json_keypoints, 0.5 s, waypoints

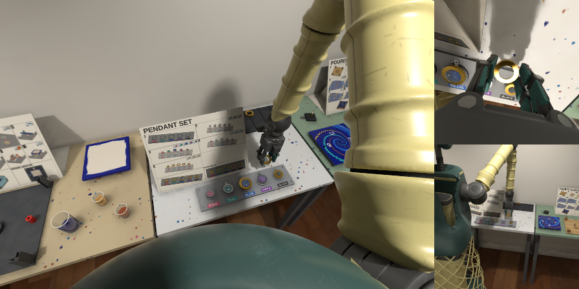R 565 -380 898, 0 0 -100, 1 -100 0, 45. Base. Head -16 51. Camera 123 -22 1639, 60 -17 -78, -28 -96 0
{"arm": {"points": [564.5, -380.1, 1017.8, 564.3, -347.6, 897.8, 565.3, -412.5, 897.8]}, "base": [0.0, 0.0, 0.000], "head": [-0.282, 0.892]}

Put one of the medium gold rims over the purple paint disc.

{"arm": {"points": [501.1, -340.1, 1009.2, 500.0, -312.3, 889.2, 500.8, -367.5, 889.1]}}
